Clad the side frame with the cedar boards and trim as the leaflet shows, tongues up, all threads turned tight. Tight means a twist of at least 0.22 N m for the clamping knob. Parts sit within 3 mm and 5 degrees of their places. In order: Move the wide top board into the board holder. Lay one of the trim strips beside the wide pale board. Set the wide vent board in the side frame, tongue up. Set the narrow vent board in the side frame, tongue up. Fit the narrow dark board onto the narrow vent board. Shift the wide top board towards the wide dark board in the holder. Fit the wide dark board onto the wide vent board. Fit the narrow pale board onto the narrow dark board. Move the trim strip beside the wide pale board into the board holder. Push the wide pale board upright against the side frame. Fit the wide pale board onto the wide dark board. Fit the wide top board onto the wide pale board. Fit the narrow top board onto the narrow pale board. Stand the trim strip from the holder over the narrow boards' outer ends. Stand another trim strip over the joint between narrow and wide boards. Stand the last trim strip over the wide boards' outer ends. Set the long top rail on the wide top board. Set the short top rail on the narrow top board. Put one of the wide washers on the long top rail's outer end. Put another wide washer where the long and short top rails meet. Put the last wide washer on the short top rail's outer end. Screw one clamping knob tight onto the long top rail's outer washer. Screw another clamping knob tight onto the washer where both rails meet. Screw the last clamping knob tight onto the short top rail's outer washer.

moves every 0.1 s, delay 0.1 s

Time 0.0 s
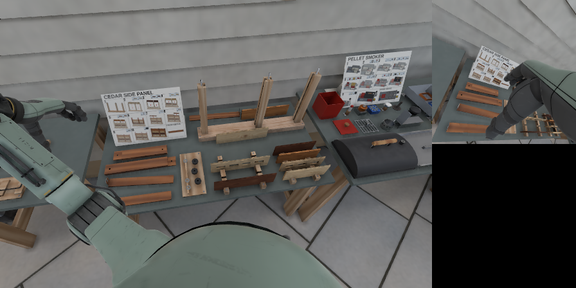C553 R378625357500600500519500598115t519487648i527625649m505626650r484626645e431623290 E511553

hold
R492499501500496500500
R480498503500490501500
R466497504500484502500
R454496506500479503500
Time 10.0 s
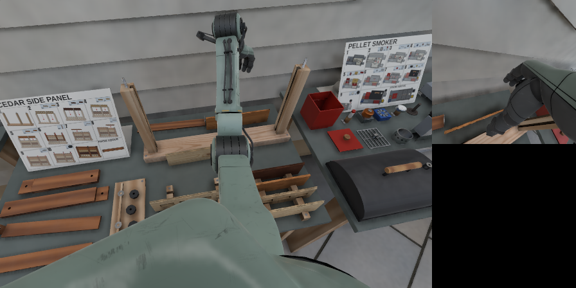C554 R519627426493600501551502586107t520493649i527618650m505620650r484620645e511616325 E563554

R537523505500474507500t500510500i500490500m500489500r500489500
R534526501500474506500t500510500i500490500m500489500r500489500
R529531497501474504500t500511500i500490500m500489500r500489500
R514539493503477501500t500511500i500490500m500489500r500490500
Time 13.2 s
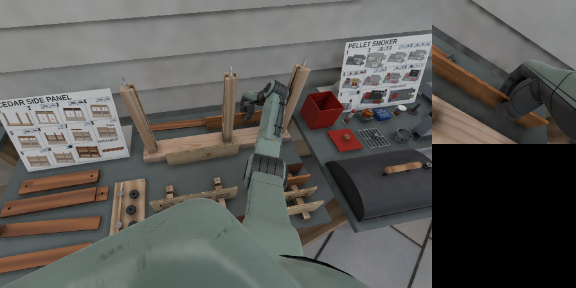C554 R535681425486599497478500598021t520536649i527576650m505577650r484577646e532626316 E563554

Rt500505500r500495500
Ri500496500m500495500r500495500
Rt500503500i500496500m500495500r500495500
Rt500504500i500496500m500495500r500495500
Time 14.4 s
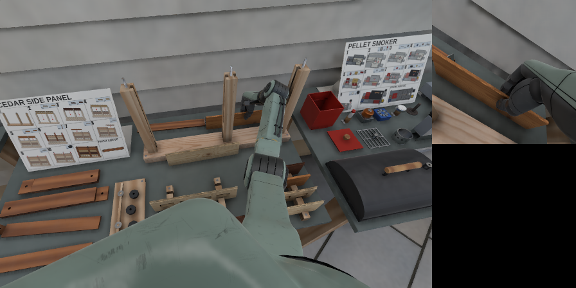C554 R535681426487599497478500597004t520544649i527568650m505566650r483565646e532625316 E563554

R501500500500501501500
Rt500510497
R500500500500500500500
hold
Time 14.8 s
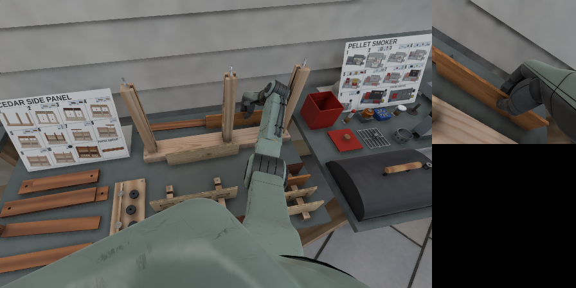C554 R535681425486599497478500598003t520545649i527568650m506566650r483564645e532625316 E563554

hold
hold
R500487499
R501473497
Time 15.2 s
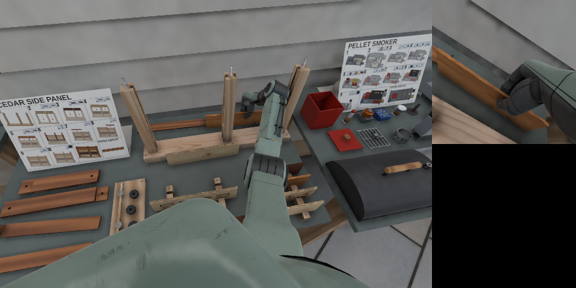C554 R535681425486599497478500598003t520545649i527568650m506566650r483564645e532625316 E563554

R502459492501499499500
R502452485502498500500
R501449481502497501500
R498450480502496501500
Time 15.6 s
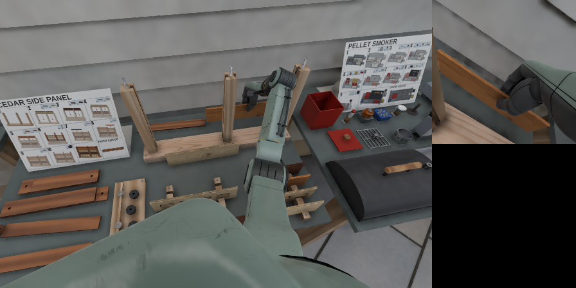C554 R536660420486599500476497597003t520545649i527568650m506566649r483564645e532629313 E563554

R491450485501495500500
R482452491500493500500
R472456501499492501500
R464461509498491501500
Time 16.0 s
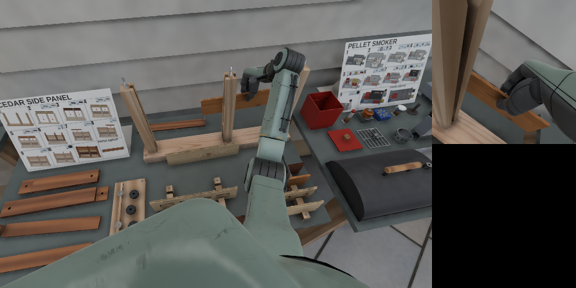C554 R529639416486599500467495594003t520545649i527568650m506566649r483564645e531625316 E563554

R458467513497490500500
R455472512497490499500
R452477505498489499500
R451481496498489500500
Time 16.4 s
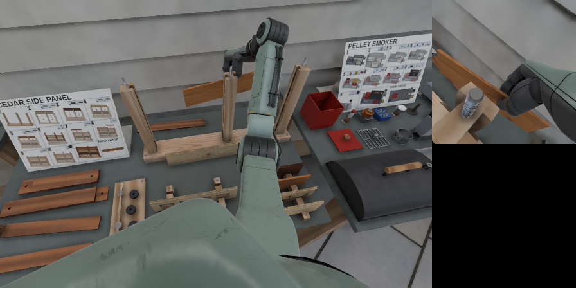C554 R509627420488599494453500588003t520545649i527568650m506566649r483564645e524613325 E563554

R453487484499489500500
R457492473500490500500
R461500465500491500500
R464506461499493500500
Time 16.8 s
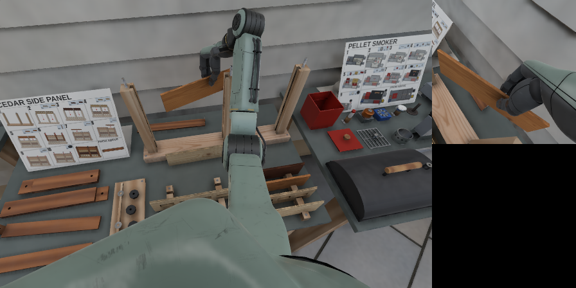C554 R490623410490599492440501580003t520545649i527568650m506566649r483564645e514618324 E563554

R467513459499496501500
R470519459499498501500
R474525459499500501500
R479529460500503501500
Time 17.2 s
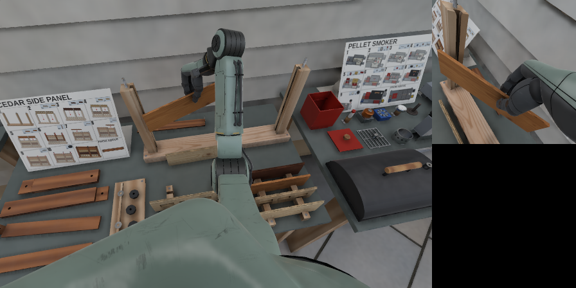C554 R476631392490599492437500578003t520545649i527568650m506566649r483564645e507632313 E563554

R488531458499506501500
R497531456499508501500
R506529456499510501500
R513526455499511501500
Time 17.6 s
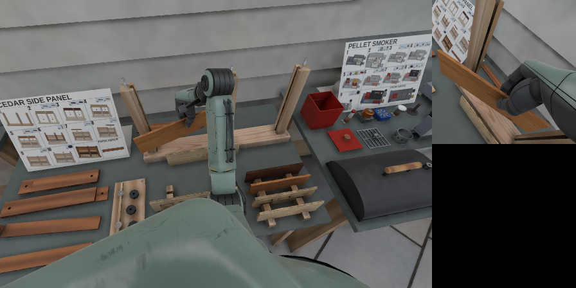C554 R473643376488599493445499584003t520545649i527568650m506566649r483564645e505645299 E563554

R517523454499512500500
R519520453499512500500
R519518452499512500500
R518520453499511500500
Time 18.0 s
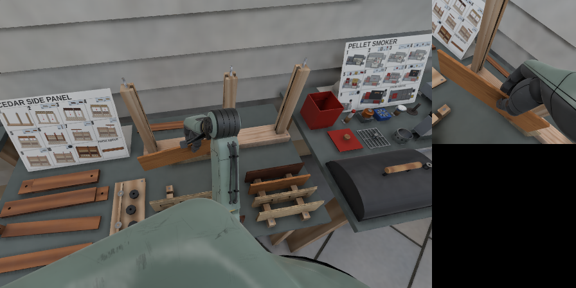C554 R481653353486599496463499593003t520545649i527568650m506566649r483564645e508661271 E563554

R515527459498509500500
R512534467498507500500
R507533481499505499500
R503527493
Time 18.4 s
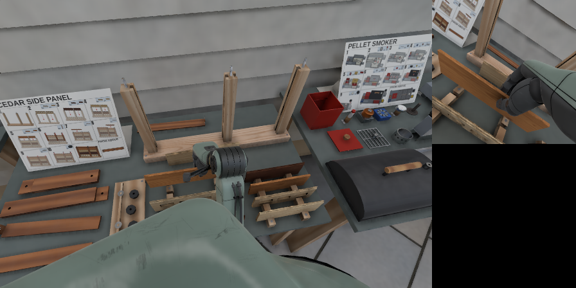C554 R486665339486599496473500596003t520545649i527568650m506566649r483564645e509666252 E563554

R500515499
R500505500t499510497i499494498m500495498r501500500
hold
R500500500
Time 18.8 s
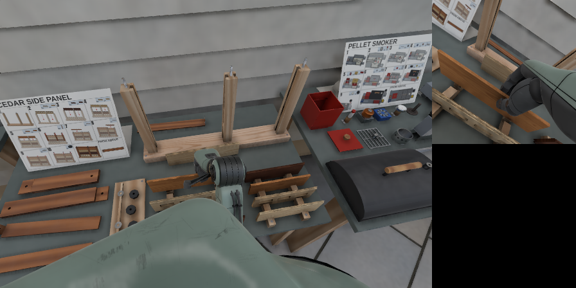C554 R486670338486599496474500597003t520545649i527568650m506566649r484564645e510666244 E563554

hold
R500503498501499498500
R501506496501499496500
R501507497
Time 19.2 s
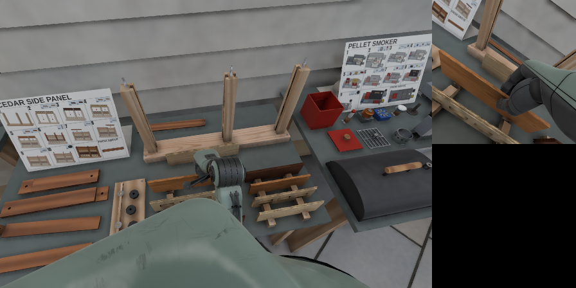C554 R487672338490599497474500596003t520545649i527568650m505565649r484564645e510667243 E563554

R500507499
R500509500
R500510500
R500511500
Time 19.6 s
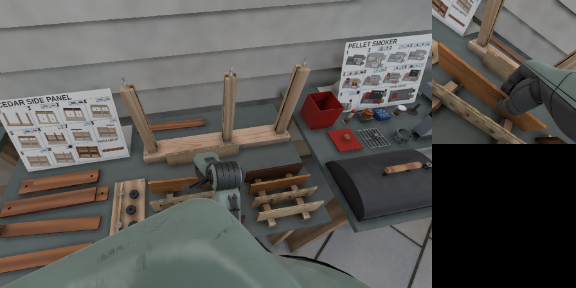C554 R487676337490599497473500596003t520544649i527568650m505566650r484564645e510667240 E563554

R500512499
hold
R500505500
hold
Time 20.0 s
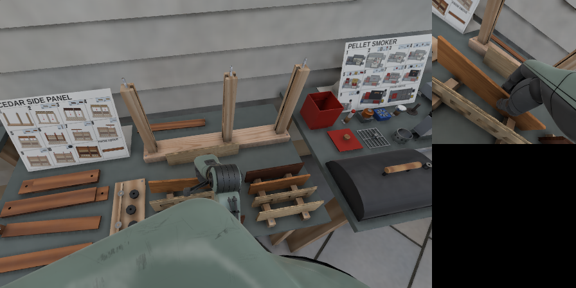C554 R487678338490599497474500596003t520544649i527568650m505565649r484564645e510667239 E563554

hold
R500500499501499500500
R501498499
R501497498501499500500
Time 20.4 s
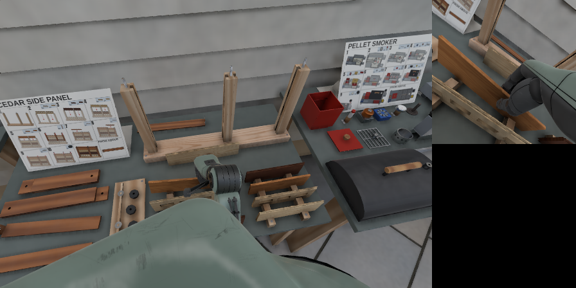C554 R487678337490599498473499596003t520544649i527568650m505565649r484564645e510667238 E563554

R500497497501498500500
hold
hold
hold
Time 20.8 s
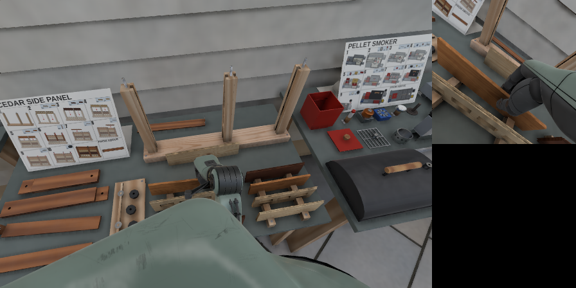C554 R487677336490599498471499596003t520544649i527568650m505565649r484564645e510667237 E563554

R499501500500500499500
R498503500500500497500
R497505499500500496500
R497505499500500495500
R497504500500500495500
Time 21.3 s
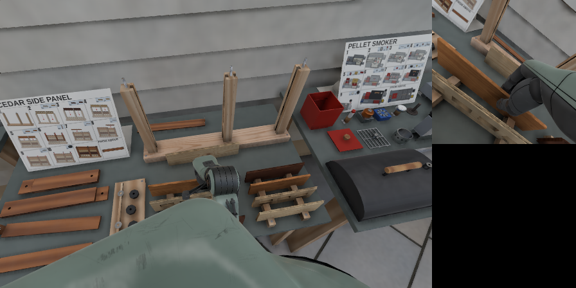C554 R486679336495600498471500596003t520544649i527568650m505565649r484564645e510667237 E563554

R498503500500500497500
hold
hold
R500500500
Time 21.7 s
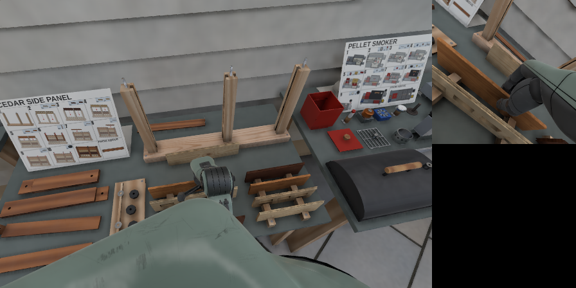C554 R485680336499600498471501596003t520544649i527568650m505565649r484564645e510667237 E563554

hold
R500500500500500499500t500508498i500496499m500497499
Rt500503499i500499499m500499499
R500499500t500499500i500501500m500501500
Rr500501500
Rt500499500i500501500m500501500r500502500
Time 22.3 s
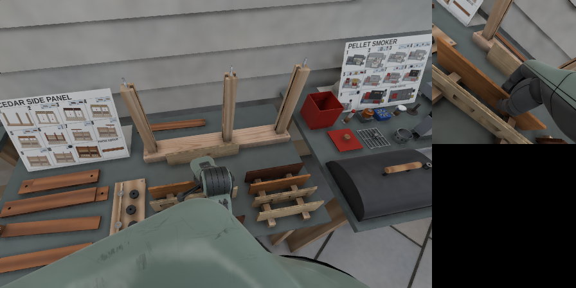C554 R486680336500600498471501596006t520543649i527569650m505566650r484564645e510667237 E563554

Ri500501500m500501500
Rt500497500i500503500m500503500r500504500
Rt500494500i500506500m500508500r500509500
Rt500494500i500507500m500509500r500510500
Ri500504500r500508500
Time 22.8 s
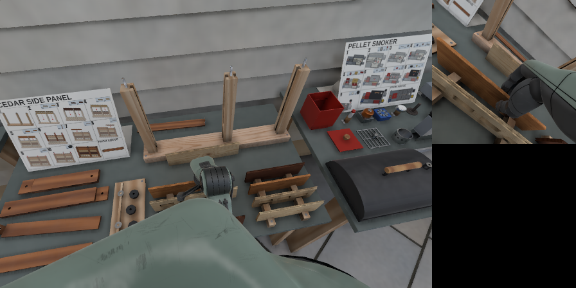C554 R486680336500600498471501596016t519538649i527574650m505572649r484571645e510667237 E563554

hold
hold
hold
hold
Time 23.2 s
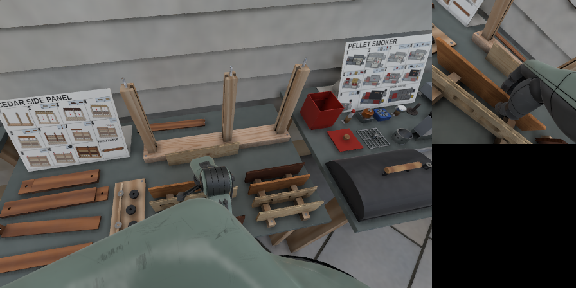C554 R486680336500600498471501596022t519536649i527576650m505577650r484577645e510667237 E563554

Ri501500500
hold
R500496500
R500489500
R500480500
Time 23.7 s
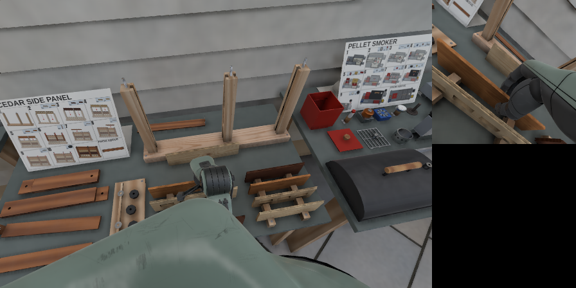C554 R486679336500600498471501596022t519536649i528576650m505577650r484577645e510667237 E563554

R500472500
R500472500
R500478500
R500486500
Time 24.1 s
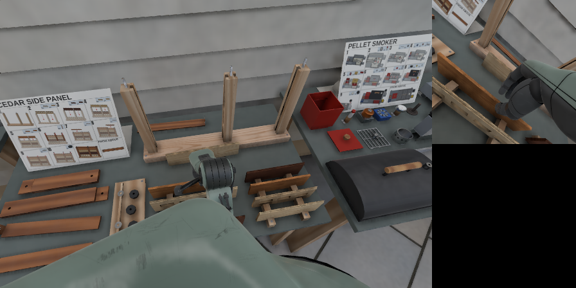C554 R486668336500600499471501596022t519536649i528576650m505577650r484577645e509666244 E563554

hold
hold
R500500500
hold
Rt500499500i499502501
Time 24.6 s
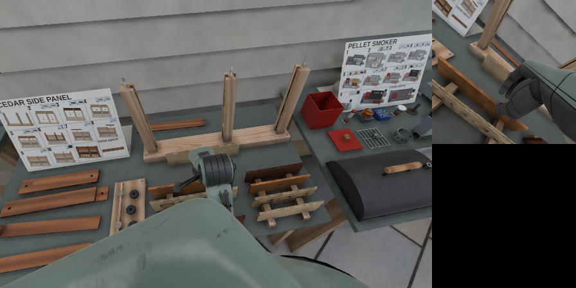C554 R486665336500600498471501596022t519536649i528576650m505577650r484577645e508666248 E563554

Rt500490502i499513503m500491493r500496498
Rt499473503i496528503m501479475r501480484
Rt500462500i494540499m502479457r502472462
Rt501463496i494532496m501488456r502477444
Ri497520495m501496472
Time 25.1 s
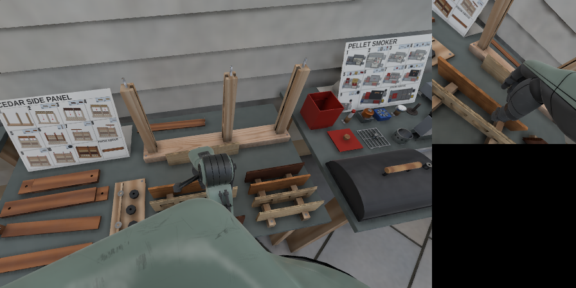C554 R486665336500600498471501596051t519511652i524605653m506556623r485556626e508666248 E563554

Ri498508497m501499485r501499478
Rt500496499i499503499m501499493
Rm500500495r500502495
Rm500500498
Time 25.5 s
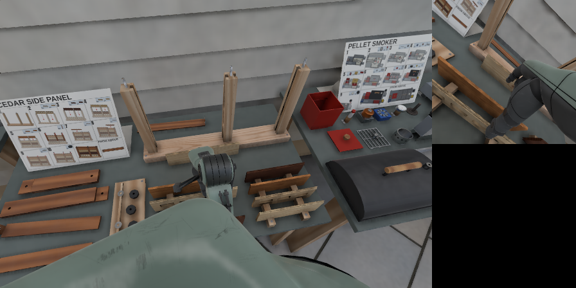C554 R486665336500600498471501596083t520487647i520625648m508552591r487547583e508666248 E563554

hold
R499499503t500507501i500492501
R495498513500501501500t500510501i500489501
R491497526t500512501i500488501
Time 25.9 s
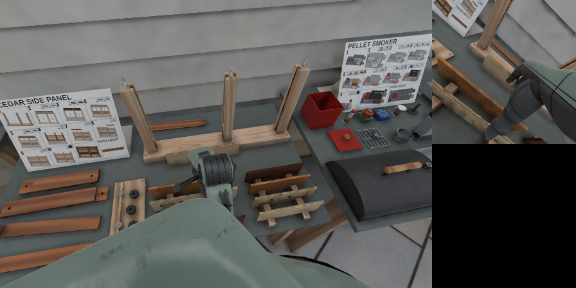C554 R485665338499600498471501596076t520491648i520619649m508552590r487548580e508666250 E563554

R487498539499502501500t500511500i500490500
R485499547499502502500t500511500i500490500
R484500550500502502500t500510499i500489497
R484500550500503503500t500510495i500489491
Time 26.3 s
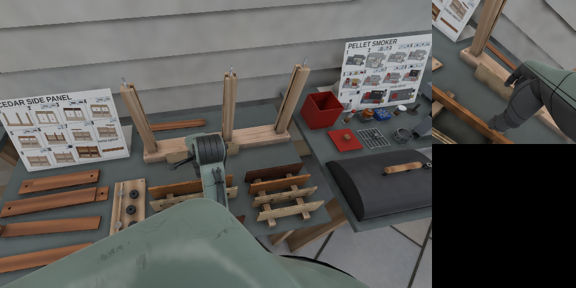C554 R480664352498600497473502596057t520504649i520607650m508552590r487548580e506663263 E563554

R483501549t500511489
R483502549501502502500t501510485i500496492
R484503550501503502500t501505490i501496492
R485504550501503502500t501502495i501497495
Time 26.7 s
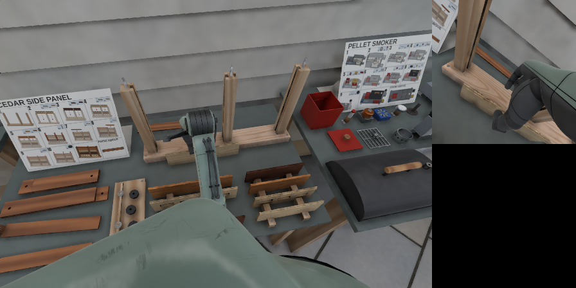C554 R473665374494600496476503597036t520519638i520595640m508552590r487548580e502657280 E563554

R484507549501503503500t499500498i501498496
R484509548t500500498
R484512548502502502500t500500499i500500499
R484514547502503503500
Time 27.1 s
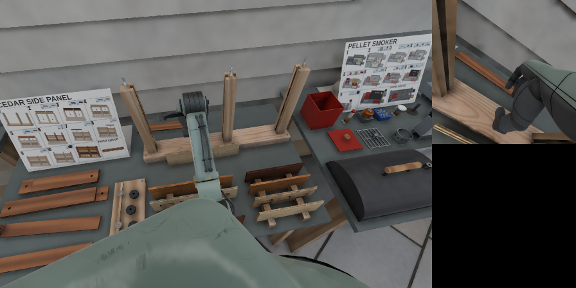C554 R466668396491599495479503598032t521521632i521591634m508552590r487548580e498648295 E563554

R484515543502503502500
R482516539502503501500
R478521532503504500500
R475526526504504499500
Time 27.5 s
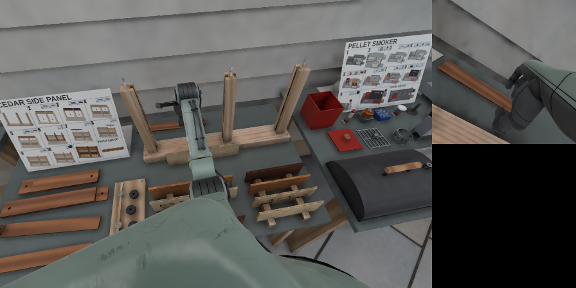C554 R457675417489599496484502599032t521521632i521592634m508552590r487548580e492634309 E563554

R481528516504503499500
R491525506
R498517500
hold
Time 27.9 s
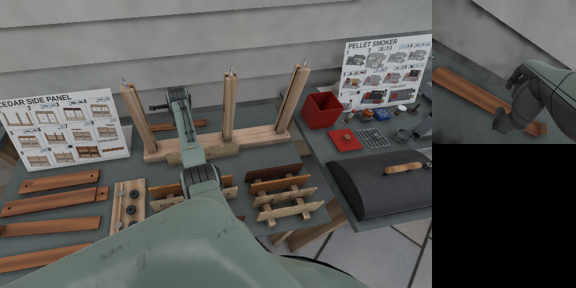C554 R450686423490599499487500599032t521521632i521592634m508552590r487548580e489631311 E563554

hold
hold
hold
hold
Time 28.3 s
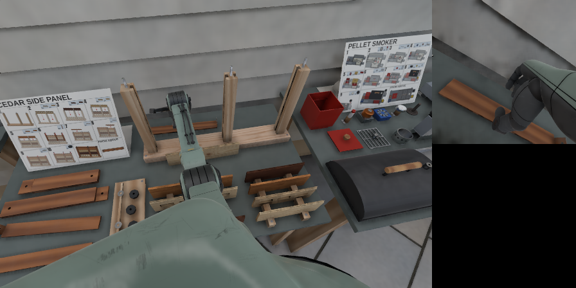C554 R450687423489599500487499599032t521521632i521592634m508552590r487548580e489632311 E563554

R500500500
R506500499500500499500
R516500496501500498500
R528500493501500496500
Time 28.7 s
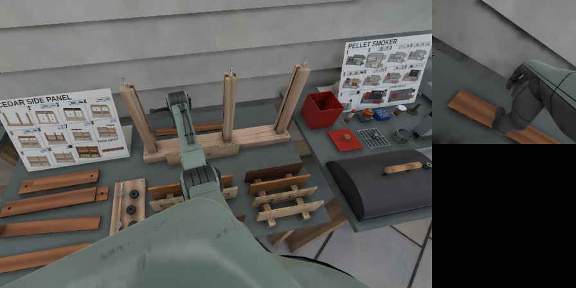C554 R452687422491600500487499599032t521521632i521592634m508552590r487548580e490634309 E563554

R538500491501500494500
R538500491500500494500
R529500492500500496500
R518499496500500497500
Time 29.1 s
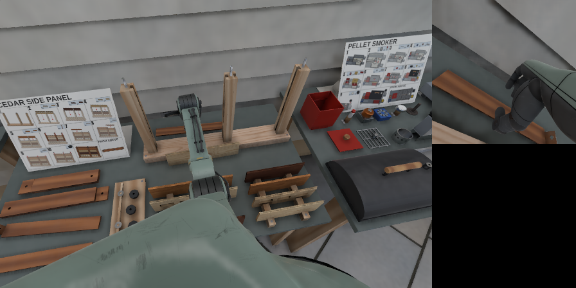C554 R466687419497600501487498599032t521521632i521592634m508552590r487548580e495639305 E563554

R507500498
hold
hold
R500495502t499498503i499502503
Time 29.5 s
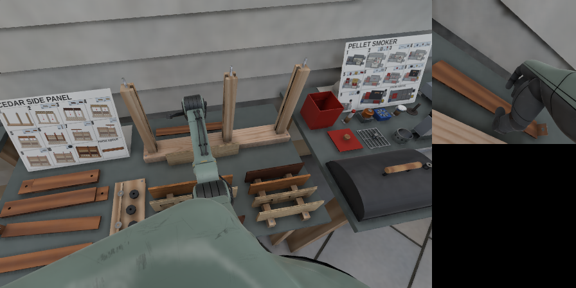C554 R471687418500600502487498599032t521521632i521592634m508552590r487548580e497640304 E563554

R501491504499500500500t498495509i498505508
R501490504t499492513i499508514
R501492502499500500500t500494512i500504512
R501495501t501495507
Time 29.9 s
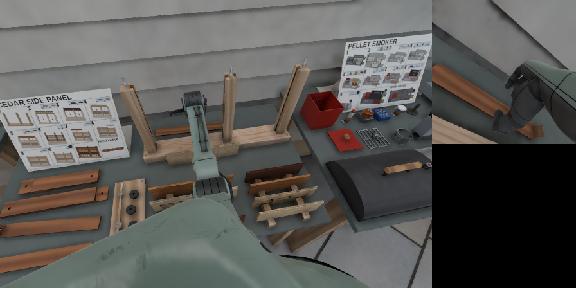C554 R471684419500600500487500599043t520514643i519600646m508552590r487548580e496638306 E563554

Rt503498503i500502502
Rt502500501
Rt501499500
R500501500t499499500
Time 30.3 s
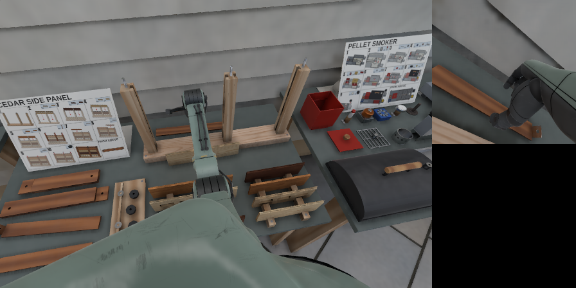C554 R471683420500600500487500599047t522511648i520602650m508552590r487548580e496638307 E563554

R500510500t498499500
R500519500t498500500
R499524500
R499522502
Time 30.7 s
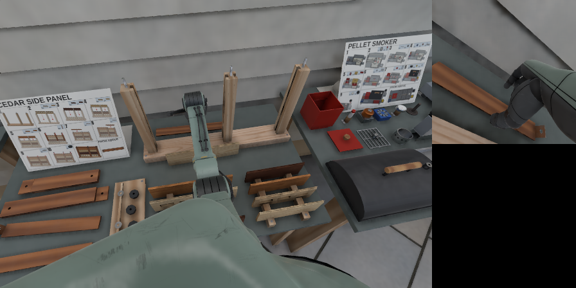C554 R471689420500600500487500599048t520510648i520602650m508552590r487548580e496638306 E563554

R499513507
R499504511
R499500508
hold
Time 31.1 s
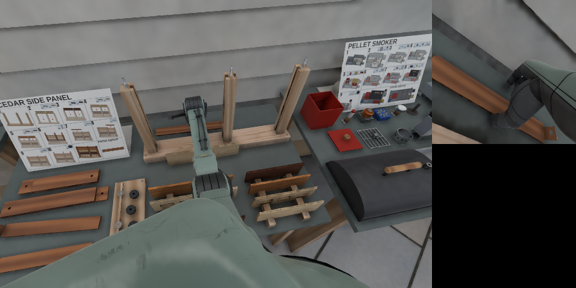C554 R471693422500600500487500599048t520510648i520602650m508552590r487548580e496636309 E563554

hold
hold
R503500497500499500500t500503497i500496494
R505501494501499500500t500506492i500494492
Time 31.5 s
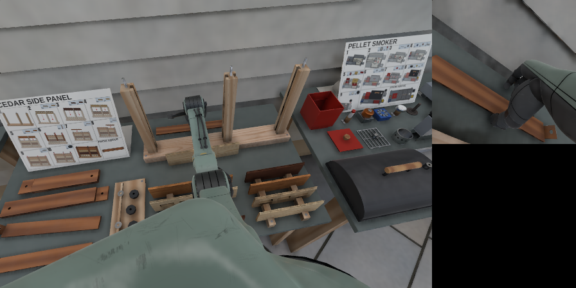C554 R471694423500600500486500599046t520511648i520601648m508552590r487548580e496636309 E563554

R505503494501499500500i500495491
R504504495t500502495i501496492
R503504496t500504492i501496492
R502505497501499500500t500503497i500499501
